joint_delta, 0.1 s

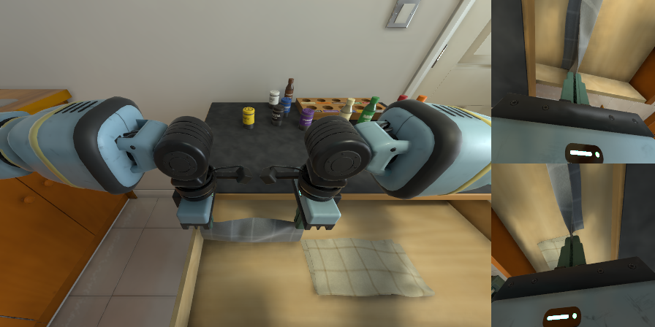R joints 133 37 -93 122 97 -88 -6, 423 -123 839, 0 0 -100, 100 1 0, 2. L joints 134 30 -94 118 97 -87 -2, 425 87 838, 0 1 -100, -100 0 0, 2. Torso joints 279. Base. Head 0 42. Camera 236 0 1186, 74 0 -67, 0 -100 0

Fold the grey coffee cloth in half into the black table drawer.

R484505487539477515534499 L483502488536478513534499 T503 B500500500
